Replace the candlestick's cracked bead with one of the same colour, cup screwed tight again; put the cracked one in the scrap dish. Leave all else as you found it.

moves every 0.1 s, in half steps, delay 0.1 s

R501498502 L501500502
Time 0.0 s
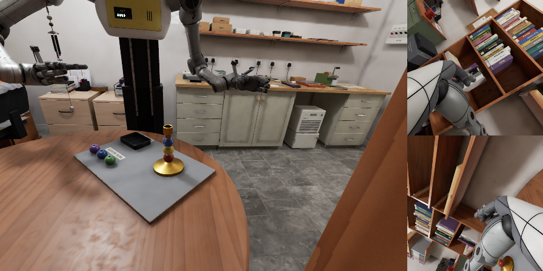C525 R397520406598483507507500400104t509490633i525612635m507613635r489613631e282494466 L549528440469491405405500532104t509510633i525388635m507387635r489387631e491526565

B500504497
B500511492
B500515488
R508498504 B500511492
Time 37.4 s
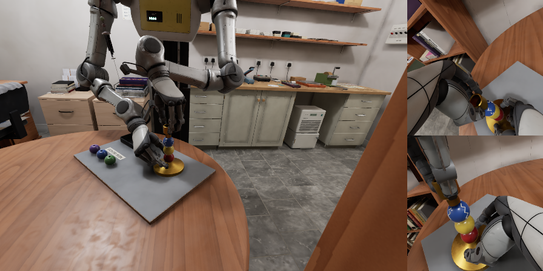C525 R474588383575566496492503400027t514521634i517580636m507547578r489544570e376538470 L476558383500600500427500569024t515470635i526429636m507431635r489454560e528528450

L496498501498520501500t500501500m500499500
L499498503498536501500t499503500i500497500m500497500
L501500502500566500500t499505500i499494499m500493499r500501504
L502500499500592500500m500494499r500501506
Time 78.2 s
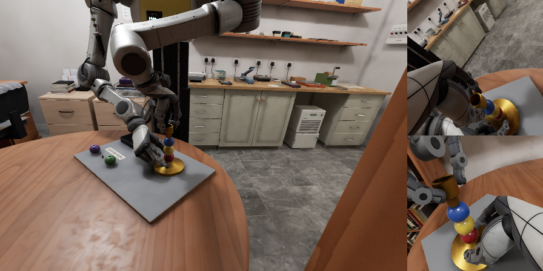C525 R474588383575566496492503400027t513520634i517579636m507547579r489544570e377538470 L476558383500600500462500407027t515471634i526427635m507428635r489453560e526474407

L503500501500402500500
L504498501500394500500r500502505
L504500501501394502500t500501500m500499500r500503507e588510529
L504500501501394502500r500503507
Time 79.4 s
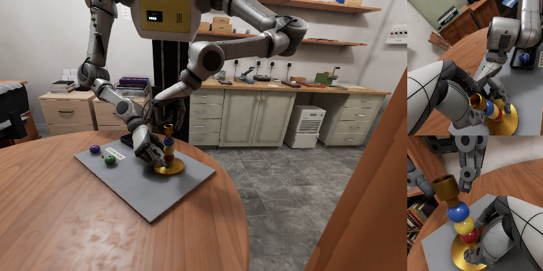C525 R474588383575566496492503400027t513520634i517579636m507547579r489544570e377538470 L476558383501600501596499529035t514475634i525423635m507424635r489456571e572487433

L498500501496394501500
L498500501497394499500
L498500501497394499500
L497500503497394499500
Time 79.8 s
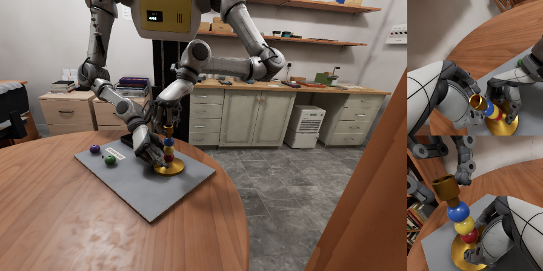C525 R474588383575566496492503400027t513520634i517579636m507547579r489544570e377538470 L476558383500600502547499588035t514475634i525423635m507424635r489456571e566512450

L499500503497394497500
L498500501499392496500
L496498501499392496500e368542504
L496498501499394496500e375520488
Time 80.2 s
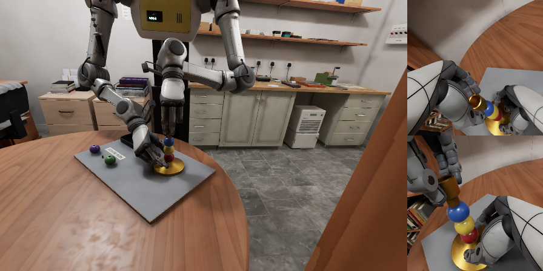C525 R474588383575566496492503400027t513520634i517579636m507547579r489544570e377538470 L476558383498600501471499596035t514475634i525423635m507424635r489456571e542529459

L499498503499410496500
L499498503501450496500
hold
L501498502499498498500
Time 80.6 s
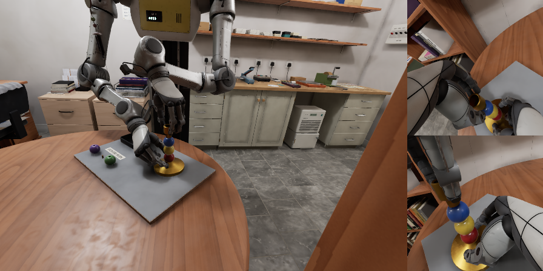C525 R474588383575566496492503400027t513519634i517579636m507547579r489544570e377538470 L476558384499600500427499569035t514475634i525423635m507424635r489456571e521532458

hold
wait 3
L502500499
hold
hold
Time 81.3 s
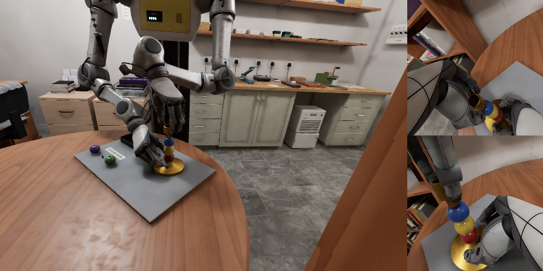C525 R474588383575566496492503400027t513520634i517579636m507547579r489544570e377538470 L476558384500600500427500569035t514475634i525423635m507424635r489456571e520532457

hold
Lt500498500i500502500m500502500
L500498500500502500500t501496500i500504500m500505500
Lt501496500
L502500499500504500500t501496500i500504500m500505500
L504500501500506500500t501497500i500504500m500499500
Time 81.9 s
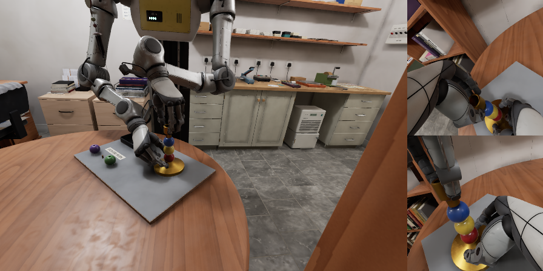C525 R474588383575566496492503400027t513520634i517579636m507547579r489544570e377538470 L476558383500600500428500570028t515471634i525427635m507427635r489456571e520532457

L504500501500508500500t500501500i500504500m500499500
L502500499500518500500i500504500
L502498499500534500500t500496499i501500500m500502499e545494495
L502500499501562502500t501491498i500502499m500505498r500500497
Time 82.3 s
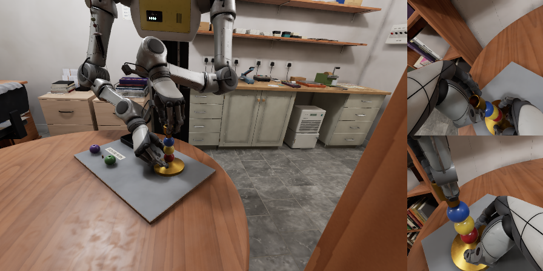C525 R474588383575566496492503400027t513520634i517579636m507547579r489544570e377538470 L476558383500600500436500577026t515472634i525431635m507427635r489456571e523532457

L502500499501590502500t501486497i499504499m500507498e614474494
L502500499500602500500t501484496i499505498m499506498r500500497
L504498499501606502500t501483495m499506498r500500497e626444484
L504498499501606502500t501483495r500500497
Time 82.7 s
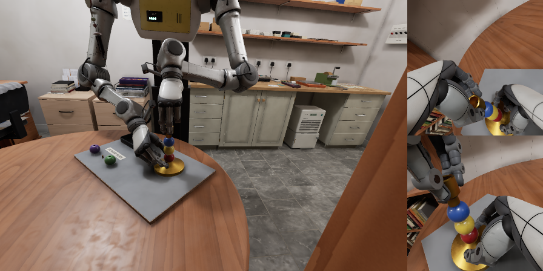C525 R475588384575566496492503400027t514520634i517580636m507547579r489544570e377538470 L475558383501600500496500600022t515470634i525433634m506430634r489456568e544527456

L502498499499606503500t501483495r500500497e608414464
L501498497499606504500t501484495r500499497
L501498497501606504500t501484495r500499497
L501498496501604504500t501483496r500499497
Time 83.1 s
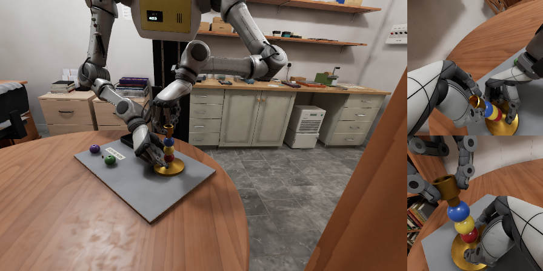C525 R475588383575566496492503400027t514520634i517580636m507547579r489544570e377538470 L476558384501600500569499573022t515470634i525433634m506431634r489456564e566510448

L499498496501604504500t501483496
L501498496503602501500t501483496r500499498e485376403
L500498494502600499500t501483496
L496498495501602502500t501484495r500499499
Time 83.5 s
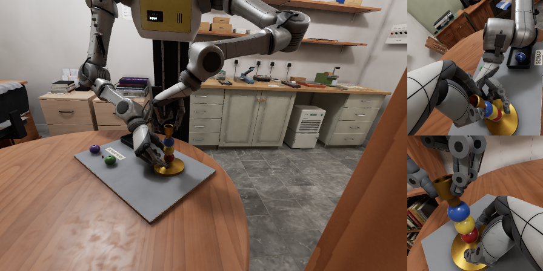C525 R475588383575566496492503400027t514520634i517580636m507547579r489544570e377538471 L476558384501600499600499505021t515469634i525433634m506430634r489455561e571484430

L494498496503606503500t500484495
L493496498503606501500t500484495i499504499m500506498
L493498498502606499500t500485496
L492498501502606499500t500484496
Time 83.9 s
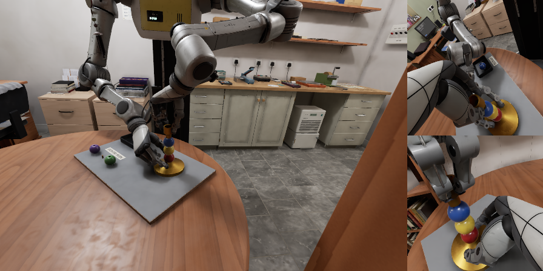C525 R475588383575567496492503400027t514520634i517580635m507547579r489544570e377538471 L477558384500600499575499434022t515469634i525432634m506430634r489454560e557477418

L492496503502608499500t500485496e394490458
L492498503502608499500t500484496e396486464
L492498503499606498500t500484495e405488472
L493498505499606498500t500484495e419490481
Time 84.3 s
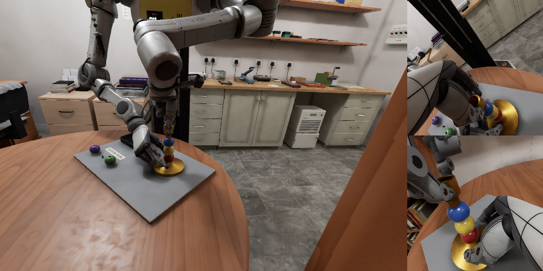C525 R475588383575566496492503400027t514520634i517580635m507547579r489544570e377538471 L477558383499600500507500400022t515469634i525433634m507430634r489454560e538476410

L493498505499602498500t500484495e431490486
L493498505501568497500t500485496
L494498506t500485496m500507498
Lt499485496
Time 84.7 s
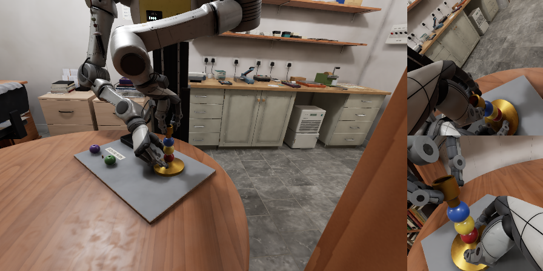C525 R474588383575566496492503400027t513520634i517579635m507547579r489544570e377538471 L477558383500600500450500413022t515468634i525432634m507430634r489454560e526474407

L496498506500502500500t499485496
Lt499485496
Lt499488497i499504499m500506498
Lt500495499i500501500m500502499
